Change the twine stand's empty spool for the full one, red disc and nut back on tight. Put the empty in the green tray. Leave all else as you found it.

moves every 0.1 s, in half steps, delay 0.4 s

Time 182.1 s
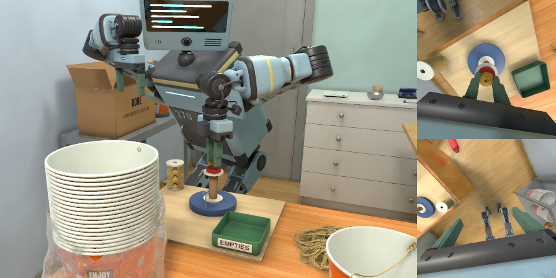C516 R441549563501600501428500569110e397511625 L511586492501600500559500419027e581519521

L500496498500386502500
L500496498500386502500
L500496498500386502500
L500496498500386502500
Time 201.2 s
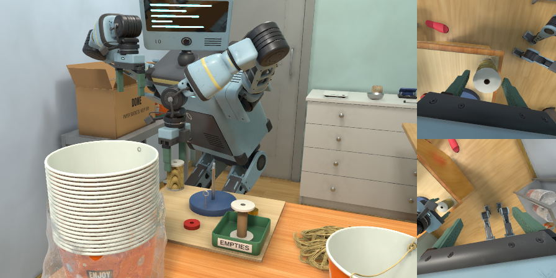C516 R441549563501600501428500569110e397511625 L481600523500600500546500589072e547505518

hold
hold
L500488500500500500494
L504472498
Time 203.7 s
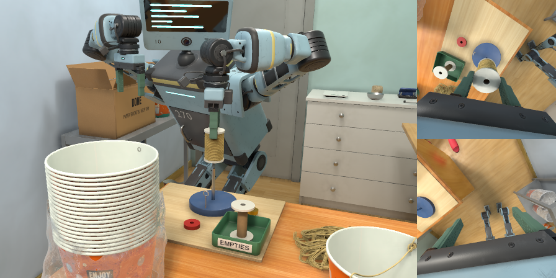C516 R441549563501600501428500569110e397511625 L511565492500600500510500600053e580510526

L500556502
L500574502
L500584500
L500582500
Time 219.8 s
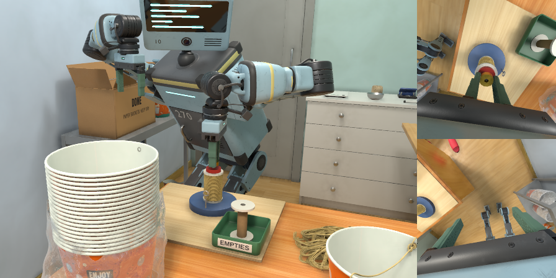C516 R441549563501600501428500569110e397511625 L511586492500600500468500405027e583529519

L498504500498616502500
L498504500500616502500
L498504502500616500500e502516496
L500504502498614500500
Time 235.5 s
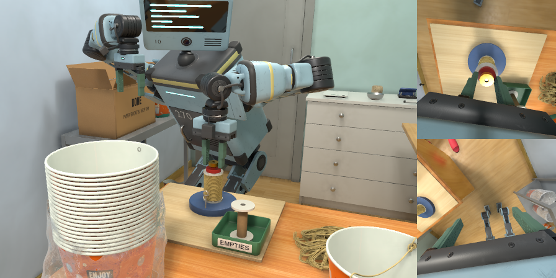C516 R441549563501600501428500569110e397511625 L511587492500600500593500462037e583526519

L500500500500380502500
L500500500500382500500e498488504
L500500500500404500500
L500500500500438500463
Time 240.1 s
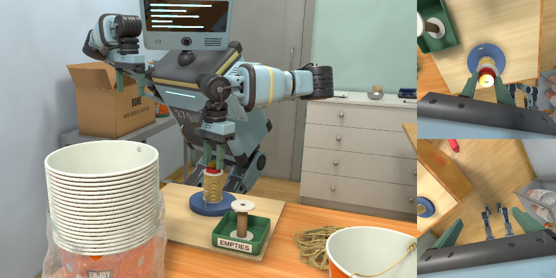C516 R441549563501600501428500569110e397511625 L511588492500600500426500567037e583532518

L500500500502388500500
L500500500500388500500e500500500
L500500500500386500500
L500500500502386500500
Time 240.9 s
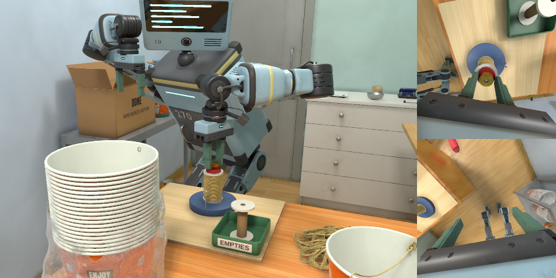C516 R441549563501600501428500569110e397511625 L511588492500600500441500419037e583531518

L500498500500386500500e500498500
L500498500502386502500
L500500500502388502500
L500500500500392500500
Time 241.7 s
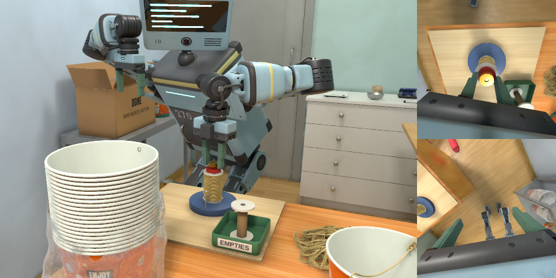C516 R441549563501600501428500569110e397511625 L511587492500600500587500451037e583527519

hold
hold
hold
L500500500500544500500
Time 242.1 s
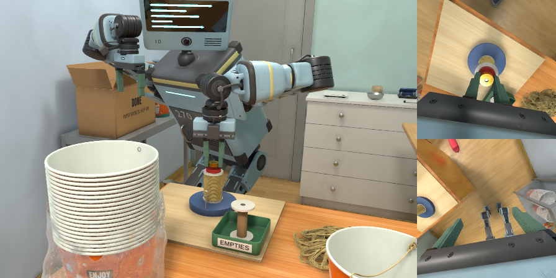C516 R441549563501600501428500569110e397511625 L511587492500600500600500491027e583526519

L500500502500590500500
L500500502500608500500
L500500500500608500500
L500500500500610500500
L500500500500610500500
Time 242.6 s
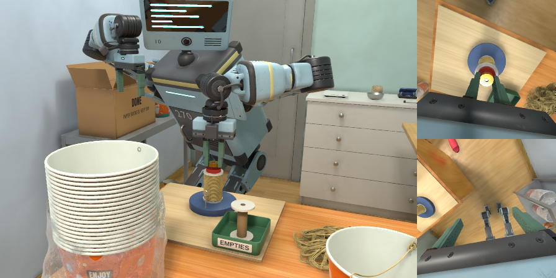C516 R441549563501600501428500569110e397511625 L511587492500600500595500469027e583526519

L500500500498608500500
L500500500498608500500
L500500500498610500500
L500500500498610500500e502510498
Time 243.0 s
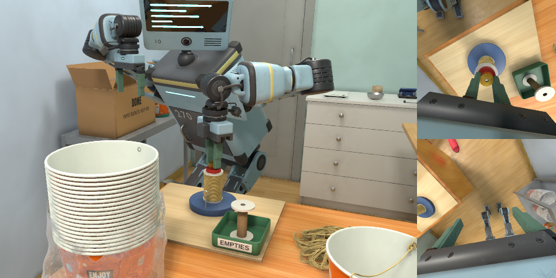C516 R441549564501600501428500569110e397511625 L511587492500600500542500409027e583528519

L500500500498608500500
L500500500498608500500
L500500500498610500500
L500500500498610500500
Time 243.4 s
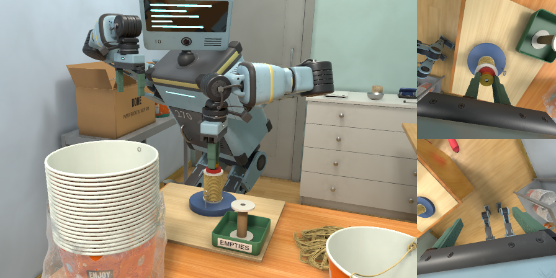C516 R441549563501600501428500569110e397511625 L511587492500600501463501407027e583529518

L500500500498608502500
L500500500498608502500
L500500500498610502500e502512498
L498500500498602502500
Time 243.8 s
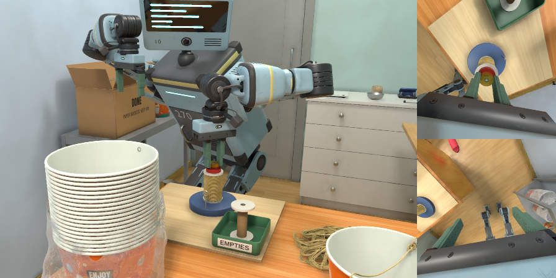C516 R441549563501600501428500569110e397511625 L511588492500600501407501463027e583530518

L498500500500566500500
L498500500500528500500
hold
L500500500
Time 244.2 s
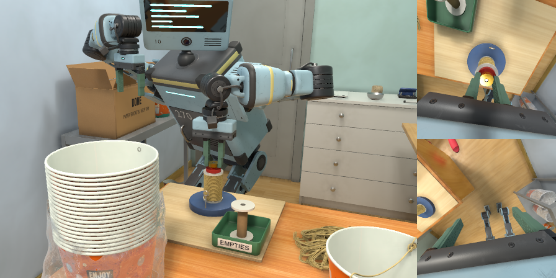C516 R441549563501600501428500569110e397511625 L511588492500600500408500540027e583532518

L500500500500504500517
hold
hold
hold
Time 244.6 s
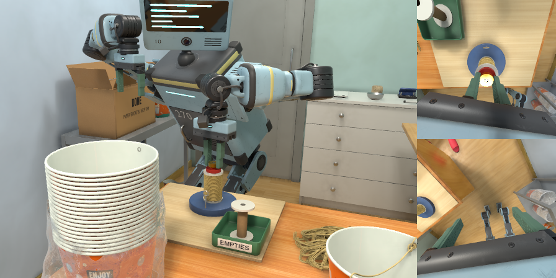C516 R441549563501600501428500569110e397511625 L511588492500600500417500556027e583532518

hold
hold
L500476500500500500526
L500450500
L500424502
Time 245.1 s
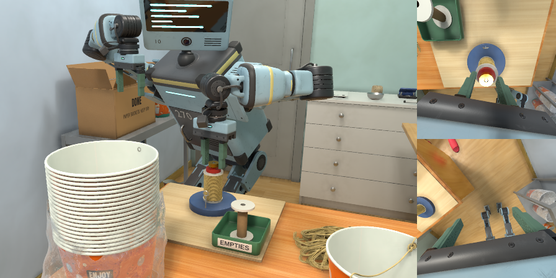C516 R441549563501600501428500569110e397511625 L511587492500600500418500558044e583532518

L500414502
L500422500
L500442500
L500468500
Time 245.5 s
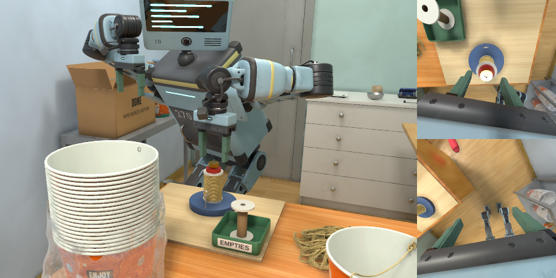C516 R441549563501600501428500569110e397511625 L511580492500600500418500558069e583530518

hold
hold
hold
hold
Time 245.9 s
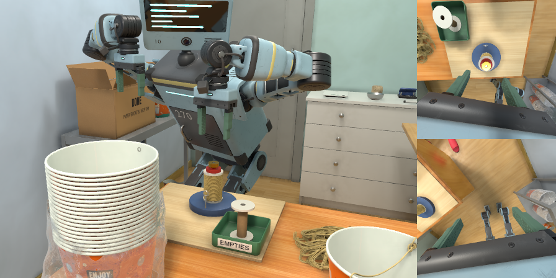C516 R441549563501600501428500569110e397511625 L511565492500600500418500558070e582524519

hold
hold
hold
hold
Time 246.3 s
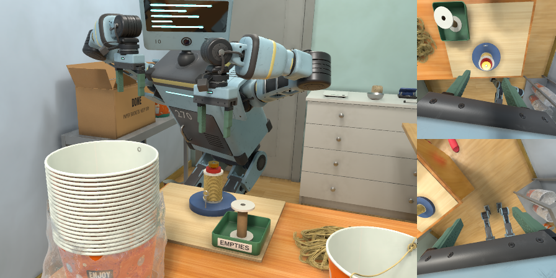C516 R441549563501600501428500569110e397511625 L511565492500600500418500558070e581524519

hold
hold
hold
hold
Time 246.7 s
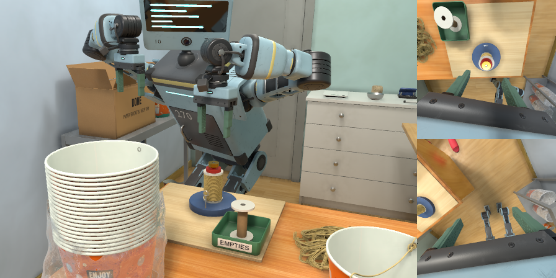C516 R441549563501600501428500569110e397511625 L511565492500600500418500558070e581524519

done
